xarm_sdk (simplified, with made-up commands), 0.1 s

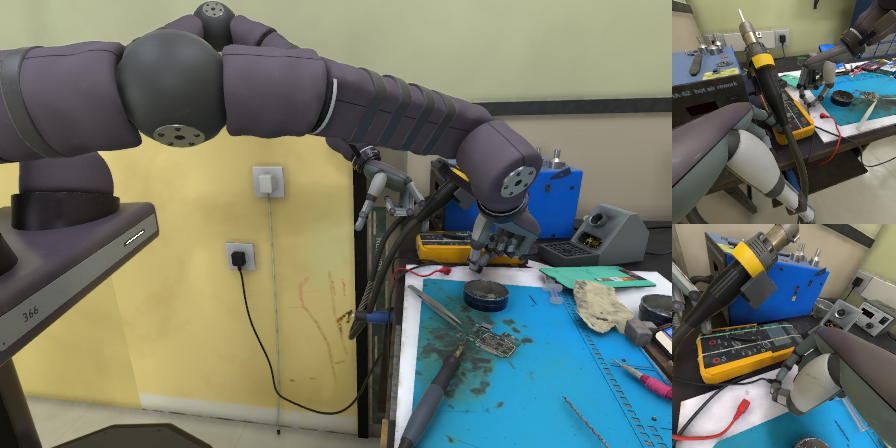R 795 54 190, -17 30 -94, 81 59 5, 0, tips 17 32 138, 16 53 139, 7 35 70, -9 33 62, -22 33 56. L 664 198 213, -8 -54 -84, -99 17 -2, 82, tips 15 25 137, 15 -109 141, 7 -35 80, -9 -32 70, -22 -31 62. Camera 555 -568 477, 0 95 -32, 100 -1 -3
right.set_servo_cartesian([795.1, 53.9, 190.2, 177.1, -20.0, 127.2])
right.set_gripper_position(0)
right.move_thumb(17.0, 32.5, 137.9)
right.move_index(15.5, 53.1, 139.1)
right.move_middle(7.0, 34.8, 69.7)
right.move_ring(-8.5, 33.5, 62.1)
right.move_little(-22.2, 32.8, 55.9)
left.set_servo_cartesian([664.3, 197.7, 213.5, -178.8, -32.9, -100.5])
left.set_gripper_position(608)
left.move_thumb(15.1, 24.7, 137.3)
left.move_index(14.7, -109.3, 141.0)
left.move_middle(6.6, -34.6, 79.9)
left.move_ring(-8.7, -31.9, 70.4)
left.move_little(-21.9, -31.4, 62.5)

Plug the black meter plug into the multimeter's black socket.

right.set_servo_cartesian([795.2, 54.1, 189.3, 177.2, -20.0, 127.2])
right.set_gripper_position(83)
right.move_thumb(16.0, 21.5, 138.9)
right.move_index(15.5, 64.0, 140.1)
right.move_middle(7.0, 34.8, 72.4)
right.move_ring(-8.5, 32.5, 67.1)
right.move_little(-22.2, 31.8, 59.9)
left.set_servo_cartesian([663.7, 197.5, 210.1, -179.9, -32.9, -99.9])
left.set_gripper_position(615)
left.move_thumb(15.0, 24.4, 137.4)
left.move_index(13.7, -111.4, 139.9)
left.move_middle(6.6, -34.6, 79.8)
left.move_ring(-8.7, -31.9, 70.3)
left.move_little(-21.9, -31.4, 62.4)
